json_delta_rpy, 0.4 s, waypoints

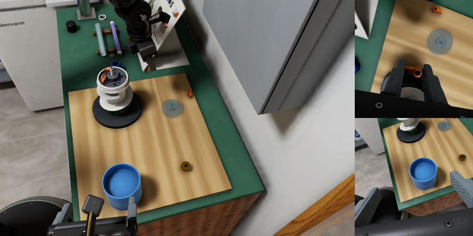R 453 -133 281, 2 76 -65, 100 0 3, 110. L 582 352 176, 21 6 -98, 26 -97 0, 27. Camera 541 -329 837, 12 57 -81, 99 -12 6

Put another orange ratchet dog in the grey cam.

{"right": {"position": {"x": -0.2, "y": 0.0, "z": -1.0}, "rotation": {"roll": -0.1, "pitch": 0.0, "yaw": -0.1}}, "left": {"position": {"x": -74.2, "y": -29.0, "z": 34.0}, "rotation": {"roll": -0.2, "pitch": 0.5, "yaw": -14.5}, "grip": 0.01}}
